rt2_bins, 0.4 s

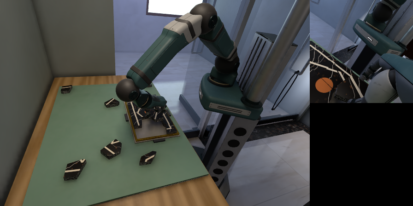R 341 299 73, -2 -28 -96, -78 -59 19, 29, tips 14 17 124, 15 77 125, 7 45 63. Base. Camera 261 866 515, 13 -82 -56, -97 -23 11

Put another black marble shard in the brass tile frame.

0 127 128 119 125 127 127 219 128 128 128 128 128 128 128 128 128 128 128 128
